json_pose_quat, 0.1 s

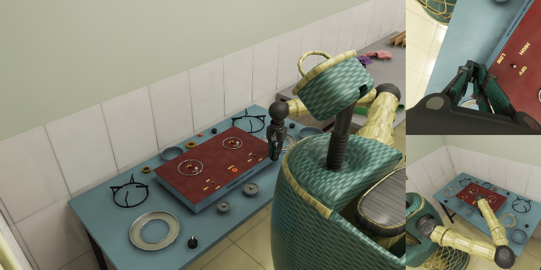R 512 -295 112, 1 0 -100, 96 27 1, 13. Base. Camera -328 695 1080, 68 -47 -56, -60 -80 -6
{"arm": {"position": [0.512, -0.295, 0.112], "rotation": [0.002, 0.606, 0.796, 0.003], "gripper": 0.013}, "base": [0.000, 0.000, 0.000]}

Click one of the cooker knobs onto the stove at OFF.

{"arm": {"position": [0.524, -0.283, 0.130], "rotation": [0.001, 0.478, 0.879, -0.001], "gripper": 0.000}}
